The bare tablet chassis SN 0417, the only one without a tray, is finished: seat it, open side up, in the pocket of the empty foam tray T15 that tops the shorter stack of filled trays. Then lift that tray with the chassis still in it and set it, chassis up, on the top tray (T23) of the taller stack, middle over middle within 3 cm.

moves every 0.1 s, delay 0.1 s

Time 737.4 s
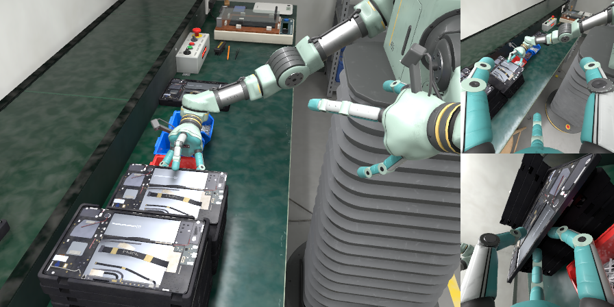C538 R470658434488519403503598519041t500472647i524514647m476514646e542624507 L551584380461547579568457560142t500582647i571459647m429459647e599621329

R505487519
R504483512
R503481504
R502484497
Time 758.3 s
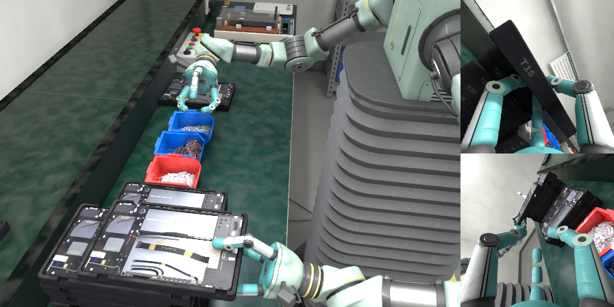C538 R478630468488519403503598519041t500472647i524514647m476514646e553629543 L496639359404477515523403496035t500526644i522490644m476490644e617627336

L502498500498499492500t500511501i515495500m486496500
L502498500498499491500t500508502i511496500m489497500
L503498500498499491500t500505503i508498501
L506499500499500491500i500495502m500495501
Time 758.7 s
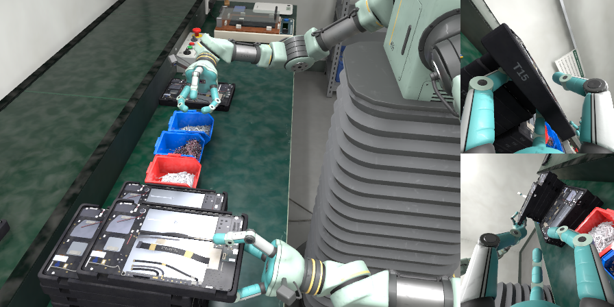C538 R478630468488519403503598519041t500472647i524514647m476514646e553629543 L496639359402487514513401498069t500539646i541485645m458485644e621628337

L514498499499500493500i495495502m506495502
L522498498499500494500i493496501m507496502
L528499496499500495500
L531498495499500496500
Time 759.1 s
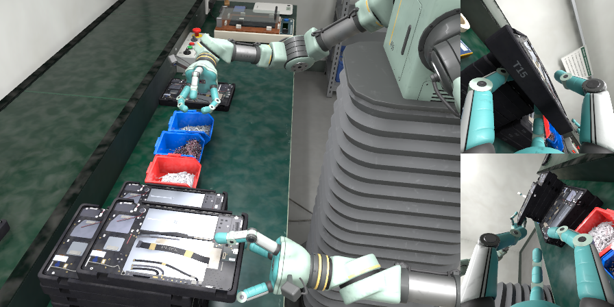C538 R478630468488519403503598519041t500472647i524514647m476514646e553629543 L500639358401494514506400499066t500540647i536480646m463480646e628627338

L531497495499500496500
L529495495499499496500m501500500
L521489496499499495500e526503515
L513482499499500494500e523528537
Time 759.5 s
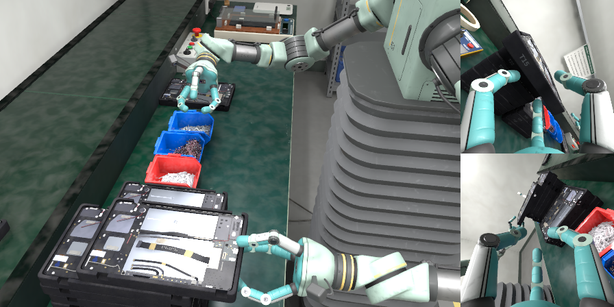C538 R478630468488519403503598519041t500472647i524514647m476514646e553629543 L509639357401499514501400500065t500540647i535480646m465480647e637622338

L506478501499501494500e514544550
L502478501499501494500e502545547
L497483501499500495500e491535533
L490490501e482525518
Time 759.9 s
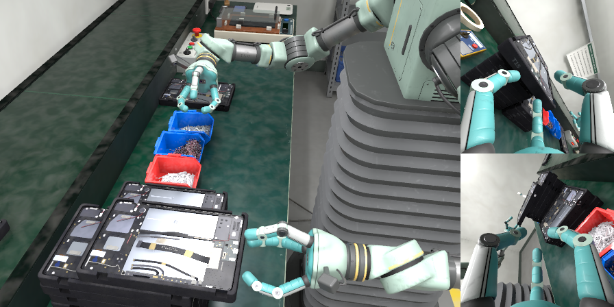C538 R478630468488519403503598519041t500472647i524514647m476514646e553629543 L511632357401506514494400501064t500540647i535480646m465480647e639635352

L483495502e476520510
L477497503e471518506
L473498504e467518505
L472498505e466517505
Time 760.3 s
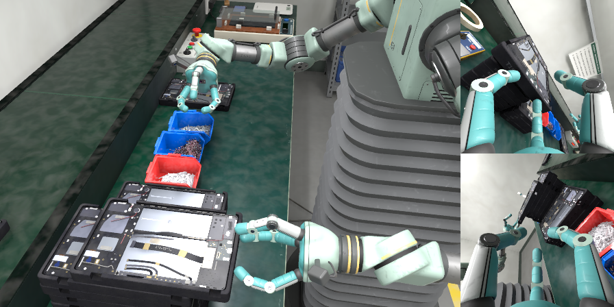C538 R478630468488519403503598519041t500472647i524514647m476514646e553629543 L506631357401508514492400501065t500540647i535480646m465480647e631640355

L472498506e466515504
L474498505e468512504
L478498505e472510503
L483498504i500501501e478507502
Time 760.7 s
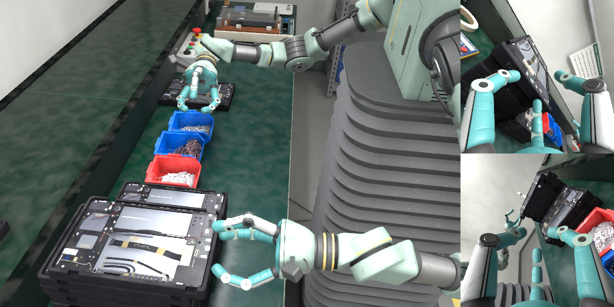C538 R478630468488519403503598519041t500472647i524514647m476514646e553629543 L496631358401508514492400501065t500540647i535480646m465480647e622645356

L488499503e484505502
Lm500501500e490503501
hold
L499498501500500500500
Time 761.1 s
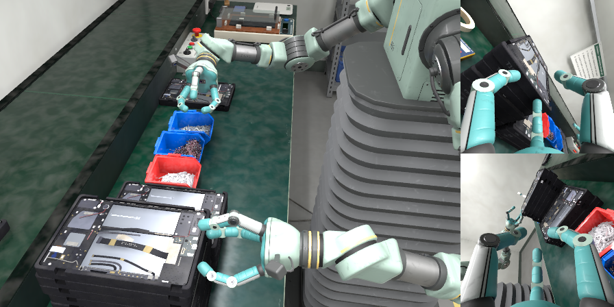C538 R478630468488519403503598519041t500472647i524514647m476514646e553629543 L493631359401508514492400501064t500540647i535480647m465480646e618646356

hold
L500498501
hold
hold
